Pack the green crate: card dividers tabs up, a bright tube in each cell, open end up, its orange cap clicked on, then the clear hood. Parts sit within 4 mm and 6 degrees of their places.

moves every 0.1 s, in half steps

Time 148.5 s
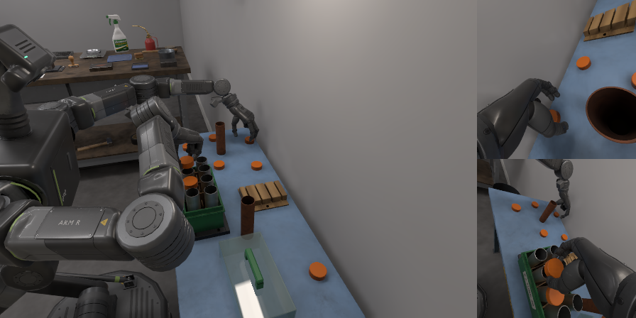C535 R468617420499600501555499584038t515520624i524573625m506573625r490543555l478542551e475583323 L513649510501600500410501543057t515489624i524418625m506417625r490460566l479461560e415597510

R501530494
R497528496
R496528498
R498526499t499508499i500496500m500495499
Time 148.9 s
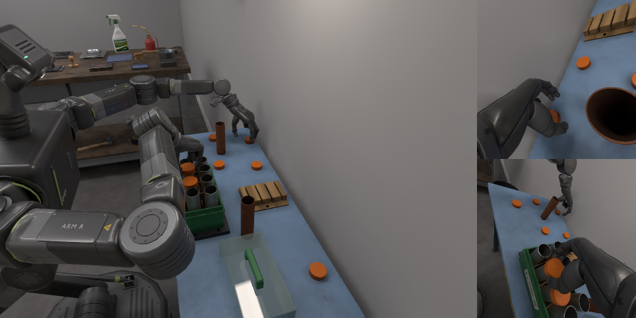C535 R468624420500600501554499584038t515520624i524573625m506573625r490543555l478542551e475587322 L513649510501600500410501543057t515489624i524418625m506417625r490460566l479461560e415597510

R499516497t500503500i500499500m500498500
Rt500499500i500501500m500501500
Ri500502500
R499500497t500499500i500502500m500502500
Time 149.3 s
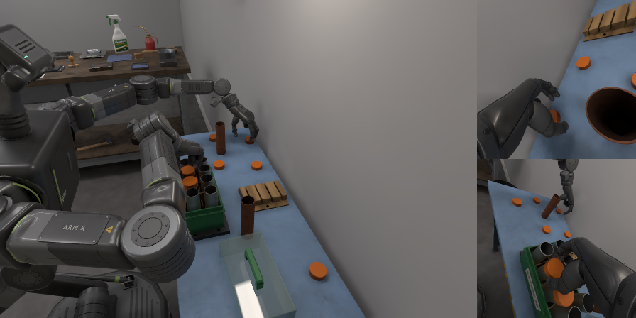C535 R468626420500600501555499584041t515519624i524574625m506575625r490543555l478542551e475588322 L513649510501600500410501543057t515489624i524418625m506417625r490460566l479461560e415597510

Rt500498500i500503500m500503500
Rt501497500m500503500
hold
Rt500499500
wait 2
